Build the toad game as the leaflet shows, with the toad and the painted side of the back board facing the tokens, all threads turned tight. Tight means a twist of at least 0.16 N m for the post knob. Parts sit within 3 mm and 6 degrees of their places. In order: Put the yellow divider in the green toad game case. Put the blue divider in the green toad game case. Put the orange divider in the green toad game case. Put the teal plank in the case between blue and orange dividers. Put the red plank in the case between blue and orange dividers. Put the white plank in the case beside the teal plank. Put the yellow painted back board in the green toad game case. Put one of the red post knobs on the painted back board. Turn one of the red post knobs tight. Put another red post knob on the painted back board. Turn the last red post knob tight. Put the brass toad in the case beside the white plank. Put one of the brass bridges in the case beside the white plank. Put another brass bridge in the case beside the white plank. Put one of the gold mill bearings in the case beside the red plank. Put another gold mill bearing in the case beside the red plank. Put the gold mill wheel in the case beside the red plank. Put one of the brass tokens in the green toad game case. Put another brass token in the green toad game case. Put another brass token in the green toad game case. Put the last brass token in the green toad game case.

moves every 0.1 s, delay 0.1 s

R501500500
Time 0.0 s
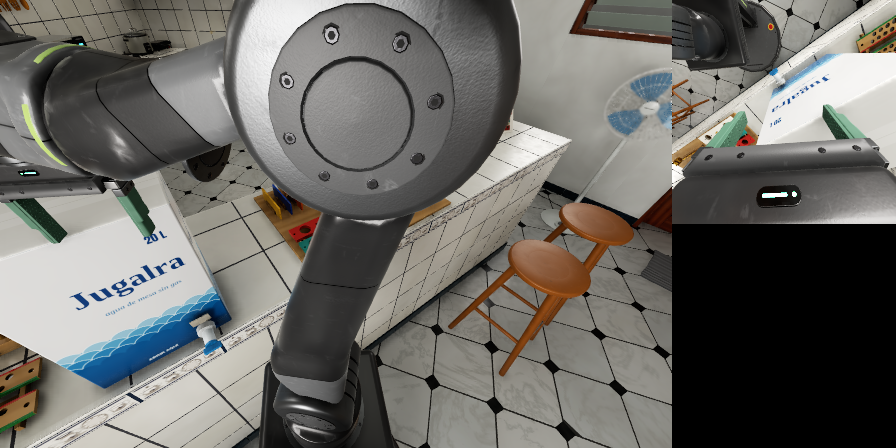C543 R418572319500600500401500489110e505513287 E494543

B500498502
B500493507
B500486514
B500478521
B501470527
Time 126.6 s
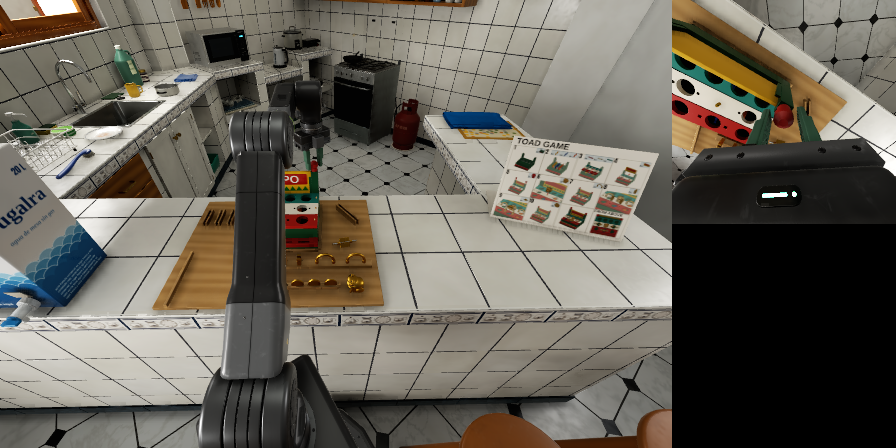C542 R481624458500600500573500568037e468557367 E468542

R499499499500442500500
R499499499500442500500
R500499498500442500500
R500499498500442500500
R500499499500442500500
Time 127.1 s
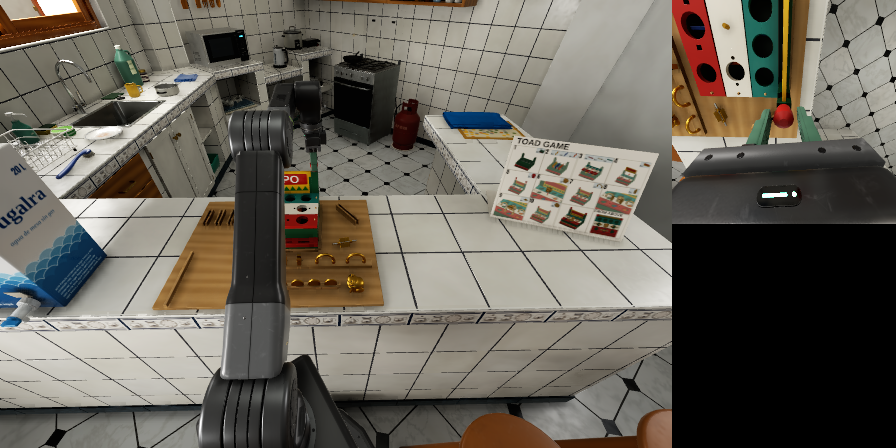C542 R481624458500600500477500597037e467556366 E468542

R499499499500442500500
R500499498500443500500
R500499498501443500500
R500499498501442500500
R499499498500442500500
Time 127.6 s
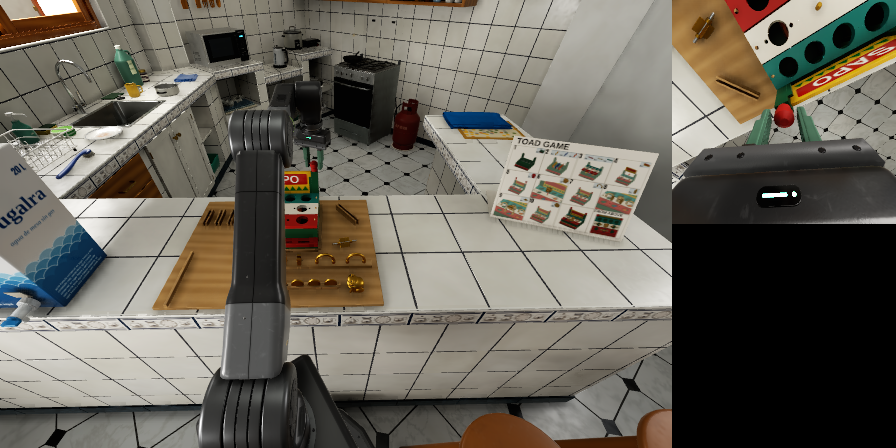C542 R481624458500600501404500528037e468556366 E468542

R499499499500442500500
R499499499500442500500
R500499498500442499500
R500499498500442499500
R499499498500442500500
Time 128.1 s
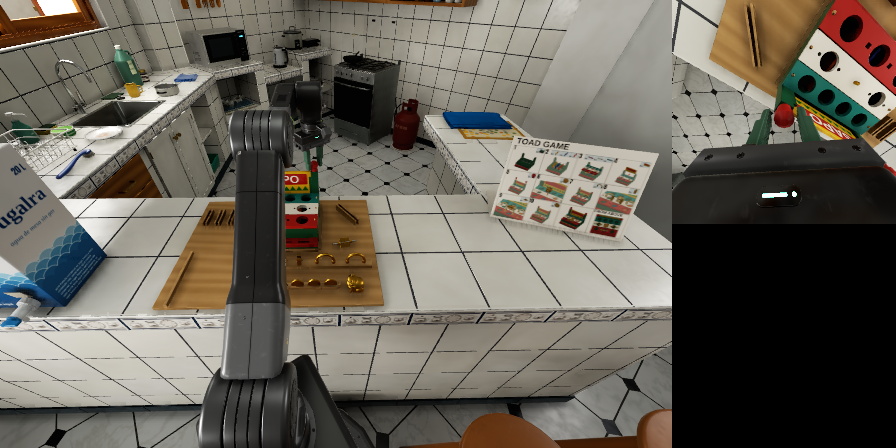C542 R481624458500600500437500422037e468556366 E468542

R500499499500443500500
R500498499500443500500
R500498498500442500500
R499499498500442500500
R500499498500442500500
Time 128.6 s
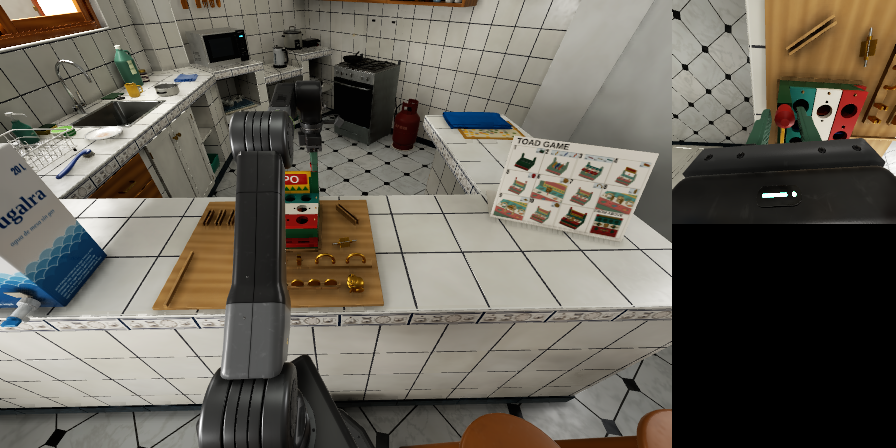C542 R481624458500600499527500404037e468557367 E468542

R500499498500442500500
R500499498500444500500
R499499498500454500500
R499499499500467501463
R500499499500482501500
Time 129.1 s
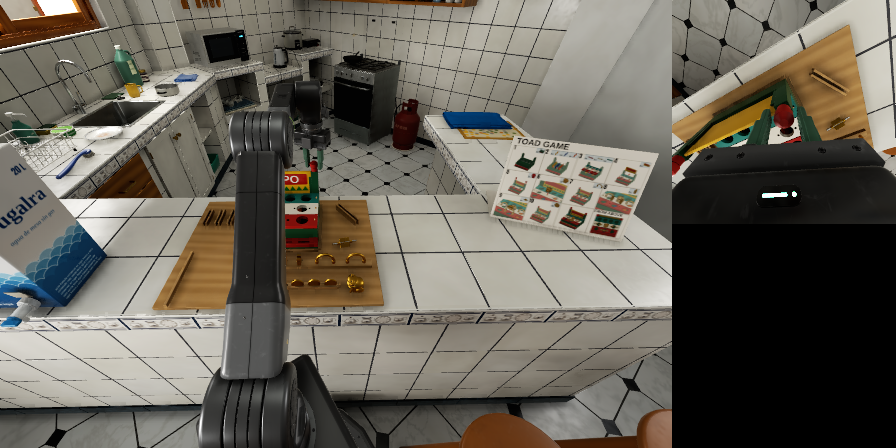C542 R481624458500600499595499470037e467557367 E468542

R500499499501494500500
R500498498
hold
R500498498500500500500
R500498498500502500500
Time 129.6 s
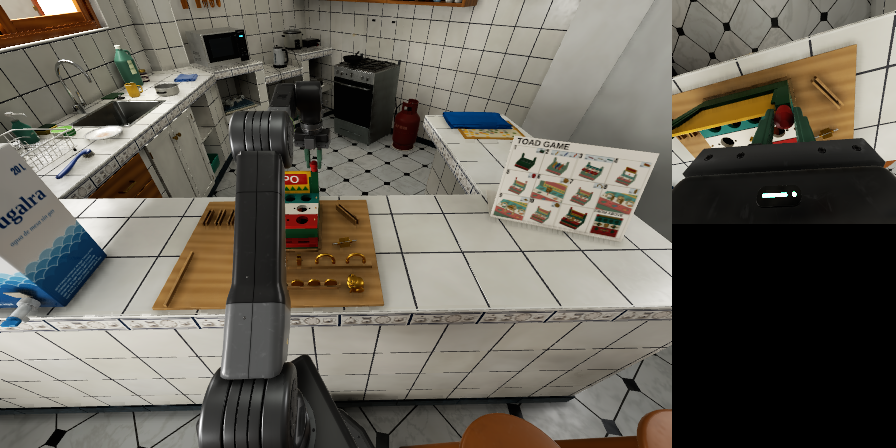C542 R481624458500600500599500486027e468557366 E468542

R499498498500512500500
R499498498500525500500
R499498498500539500500
R499498498500551500500
R499498498500557500500
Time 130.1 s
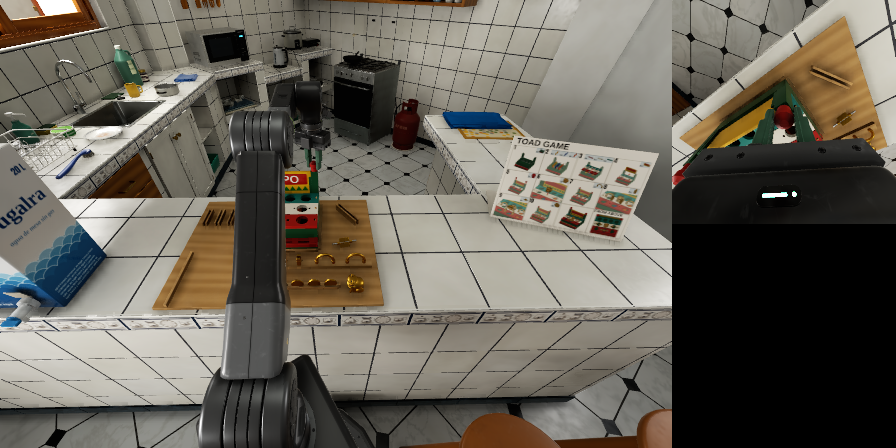C542 R481624458500600500584500445027e468557367 E468542

R499498498500558500500
R499498498500557500500
R499498498500557500500
R499498499500558500500
R499498499500558500500
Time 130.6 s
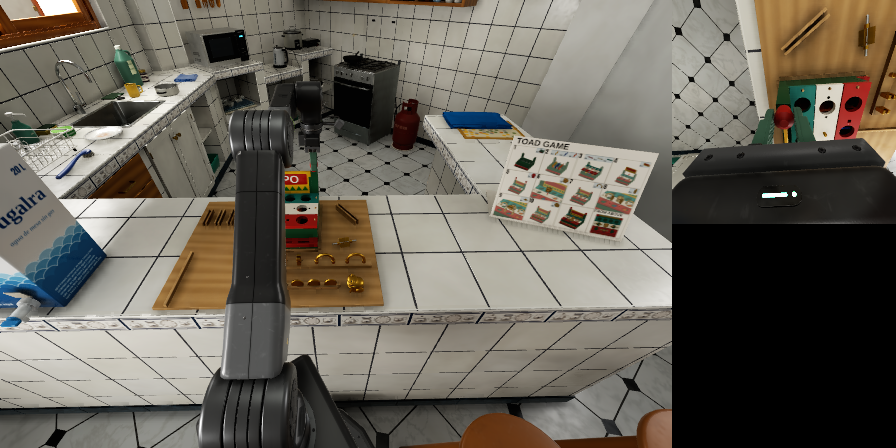C542 R481624458500600500494500400027e468556366 E468542

R499498499500558500500
R499498499500558500500
R499498499500558500500
R499498500500558500500
R499498500500558500500
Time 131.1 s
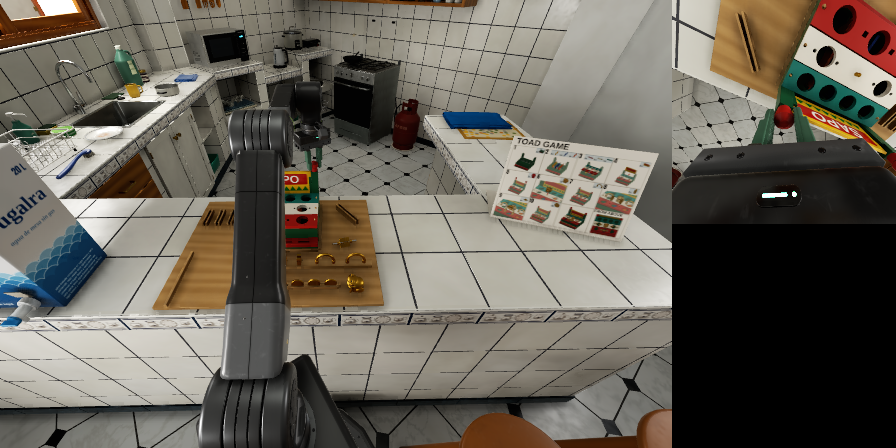C542 R481624458500600500410500457027e468556366 E468542

R499498500501558500500
R500498500501558500500
R500498500501558500500
R500498499501558500500
R500498499501558500500
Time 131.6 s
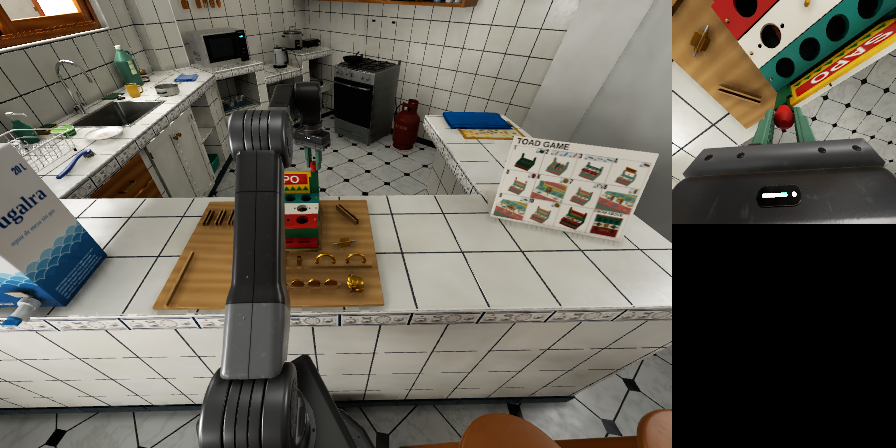C542 R481624458500600500425500566027e467556366 E468542

R500498499500557500500
R501498499500557500500
R501498499501558499500
R501498499500558499500
R501498498500558500500
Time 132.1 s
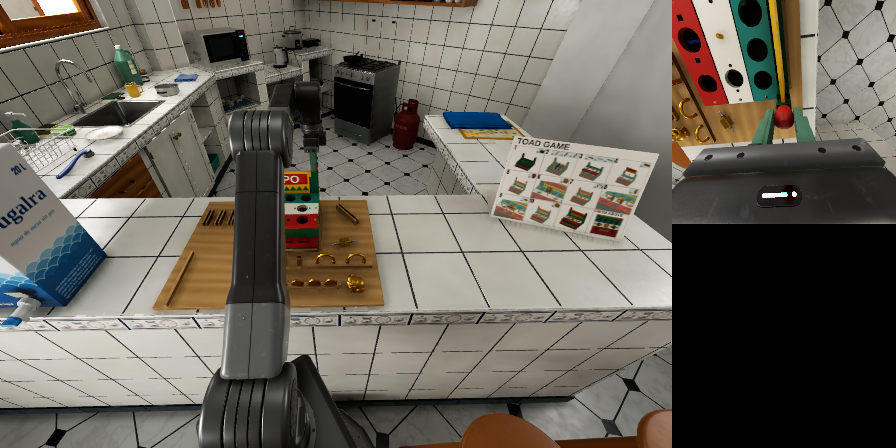C542 R481624458501600500510500599027e468557366 E468542

R501498498500558500500
R501498498500558500500
R501498498500556500500
R500498497500546500500
R500498497500534500500
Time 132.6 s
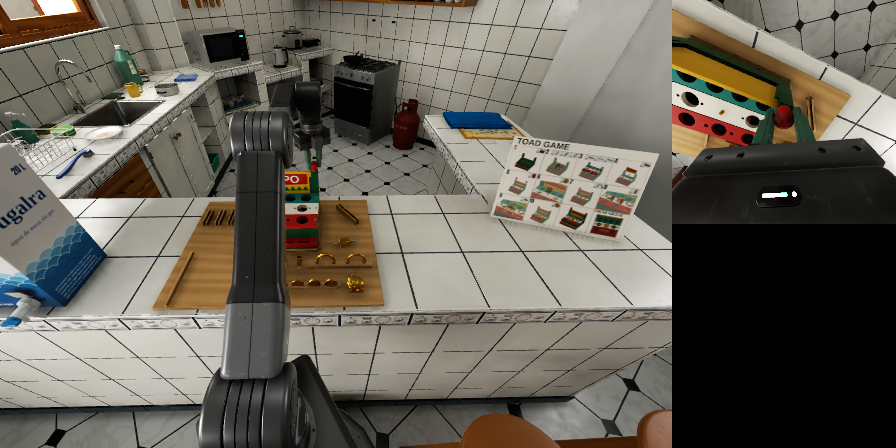C542 R481624458500600500591500543027e468557367 E468542

R500498497500519500500
hold
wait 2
R500498497500499500510
hold
hold
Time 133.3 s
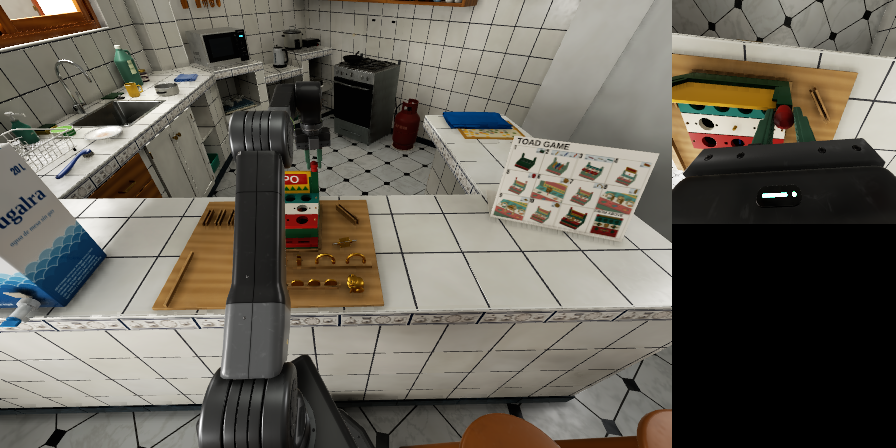C542 R481624458500600500598500520027e468557366 E468542

hold
hold
hold
R499500499500495500500
R500500499500486500500
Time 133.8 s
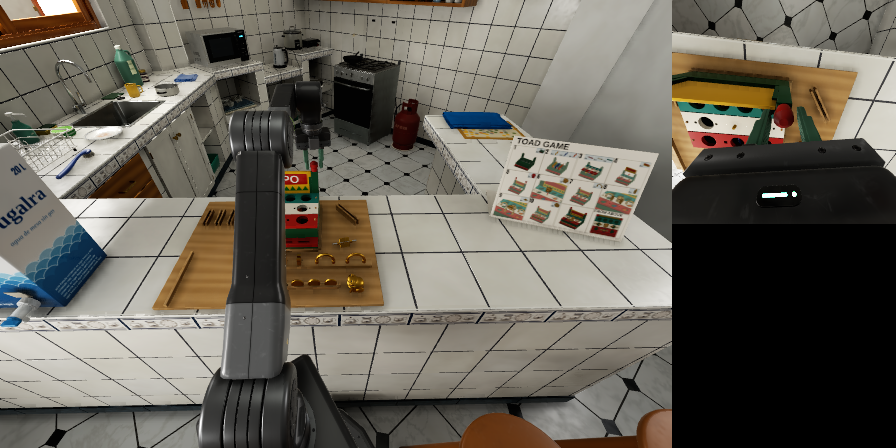C542 R481624458500600500598500521037e468557367 E468542

R500499498500473500500
R500499498500461500500
R499499498500454500500
R499499499500452500500
R500499499500452500500
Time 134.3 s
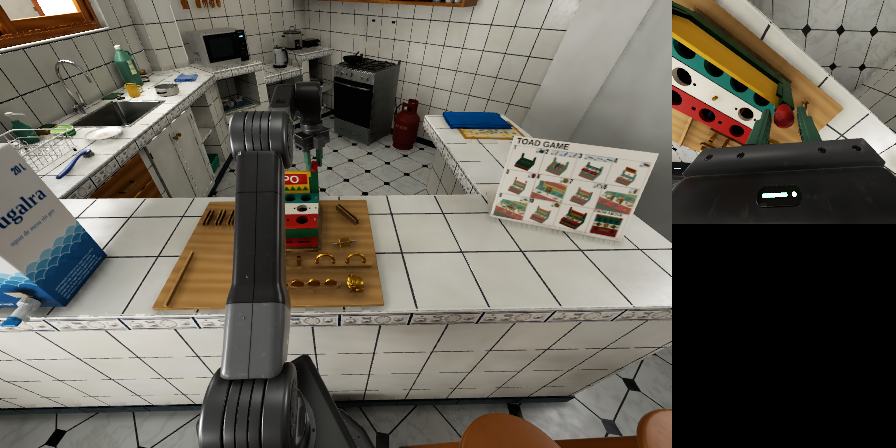C542 R481624458500600499560500580037e467557367 E468542

R500499498501452500500
R500499498501452500500
R500498498500452500500
R500499499500457500500
R500499499500467500500
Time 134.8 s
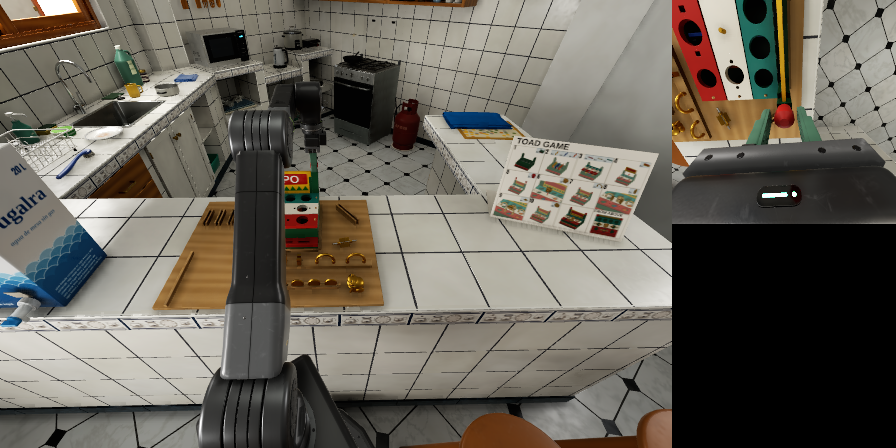C542 R481624458500600500486500599037e467556366 E468542

R499499498500479500463
R499499498500490500500
hold
hold
hold
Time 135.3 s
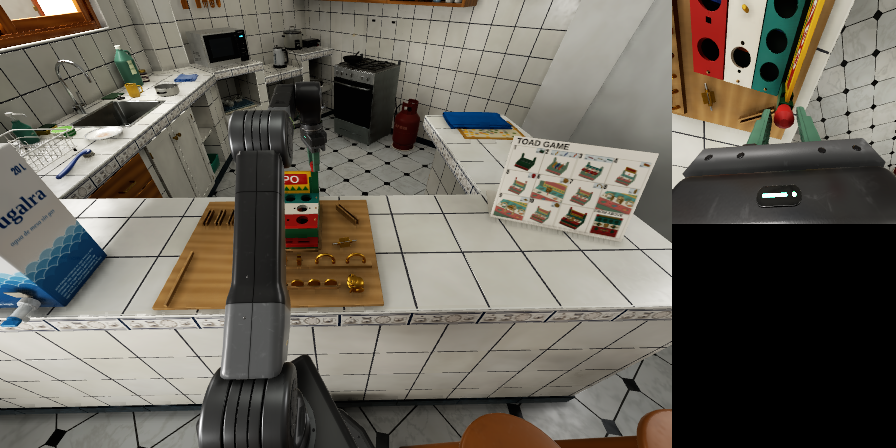C542 R481624458500600500460500592027e468556366 E468542

hold
R500499499500506499500
R500499499500515499500
R500499498500527500500
R500499498500539500500
R500499498500546500500
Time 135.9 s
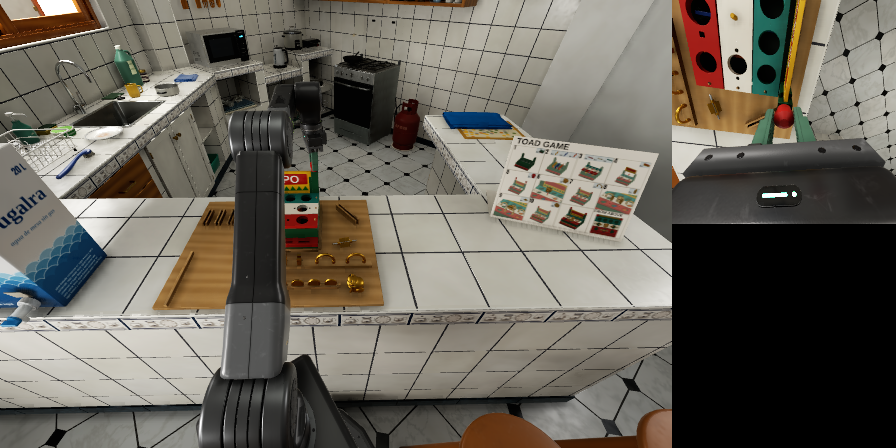C542 R481624458501600500481500598027e467557367 E468542

R500499498500547500500
R500499498500548500500
R500499498500548500500
R500499498500549500500
R500499498500549500500
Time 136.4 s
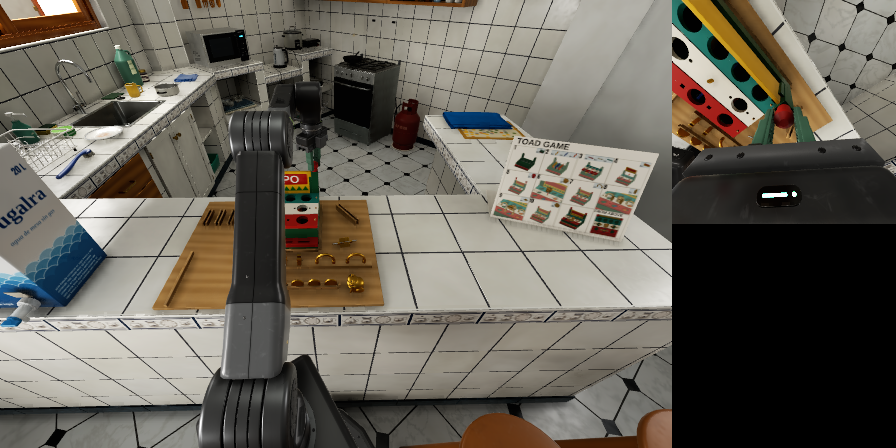C542 R481624458500600500561500579027e468557367 E468542

R499499499500544500500
R499499499500535500500
R500499499500523500500
hold
hold
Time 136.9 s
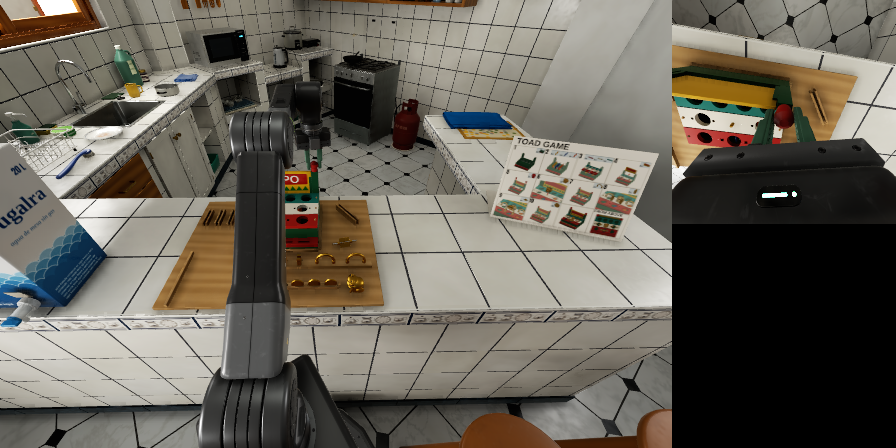C542 R481624458500600499597500524027e468557367 E468542

hold
R500499498501501500513
hold
hold
hold
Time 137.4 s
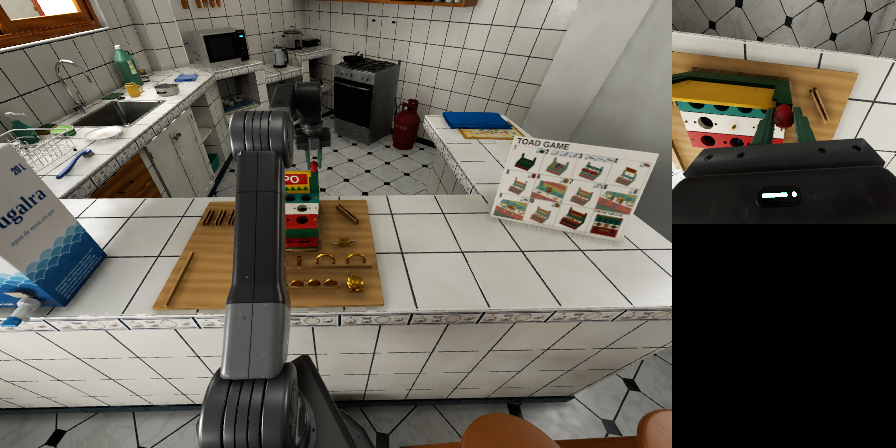C542 R481624458500600500598500521027e468557367 E468542

hold
hold
R499499499
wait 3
R499487498500500500518
R500476497
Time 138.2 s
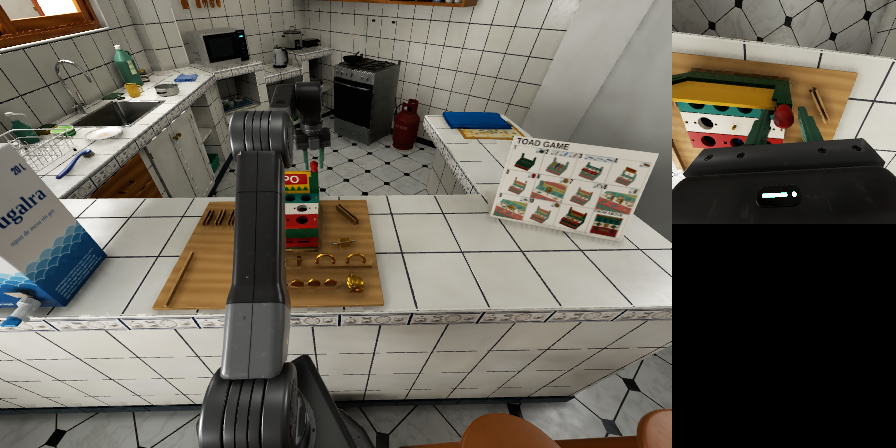C542 R481623458500600500598500521040e468557366 E468542

R503472490500497499500
R508477480500492499500
R514486463500484500500
R520496448500478500500
R522506440500475500500
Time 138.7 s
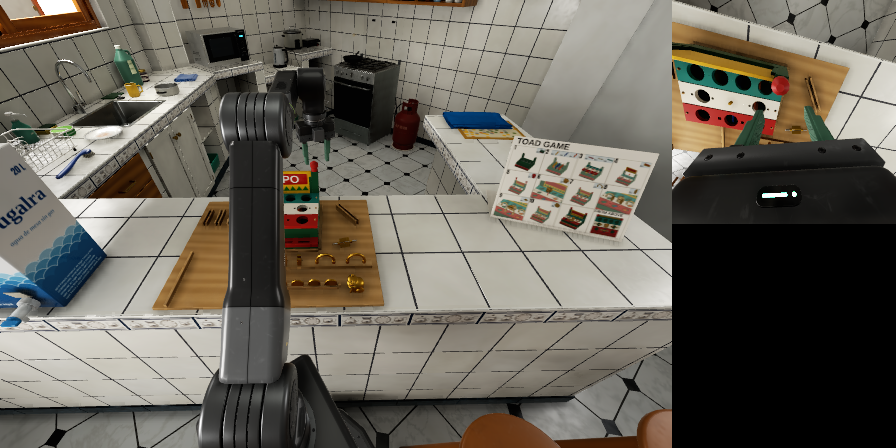C542 R487614444500600500591500541058e470542353 E468542

R521512439500474500500
R519518440500473500500
R519521440500473500500
R519524441499474500500
R519525442499474500500
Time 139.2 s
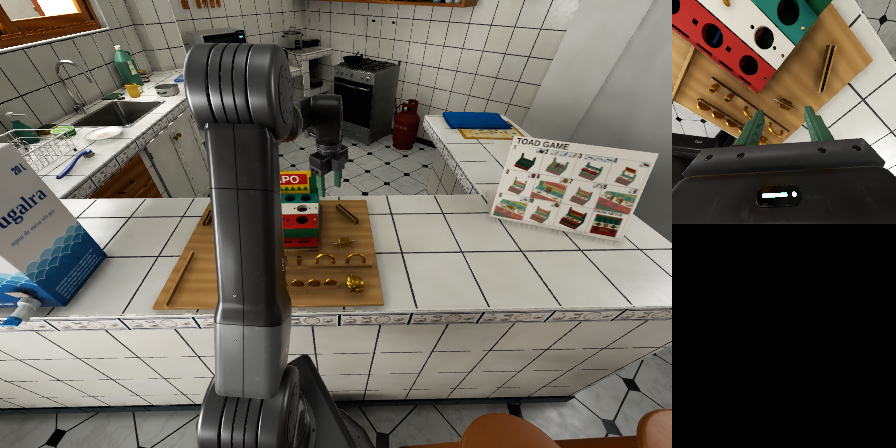C542 R498624413500600500561500579058e474526332 E468542

R518527443499474500500
R518528443500474500500
R518529444500475500500
R518530445500475500500
R518531448499476499500
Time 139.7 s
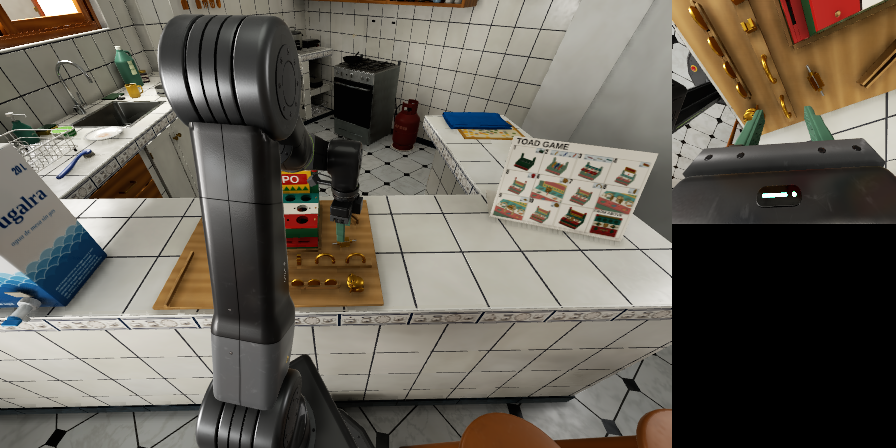C542 R508639384500600501519499598058e478520320 E468542

R517531453499478499500
R513526463500482500500
R509520473500487500500
R505513483500493500500
R502507492500496500500
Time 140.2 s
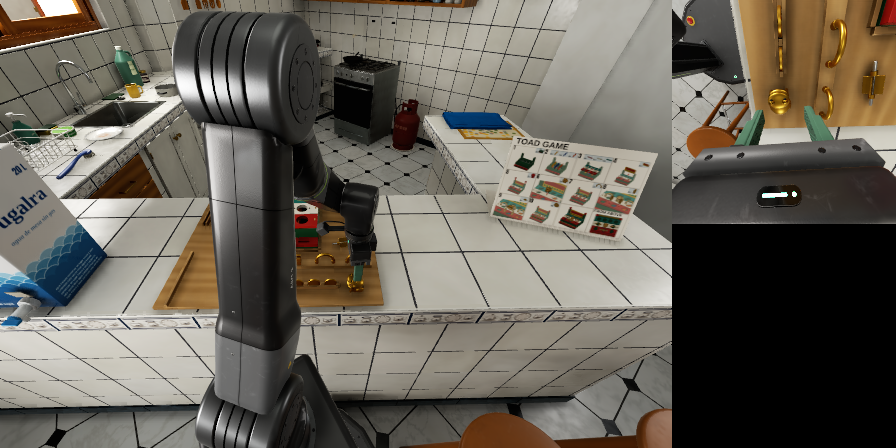C542 R514652367500600500490500600058e482520319 E468542

R501503497
hold
hold
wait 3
R498500500
hold
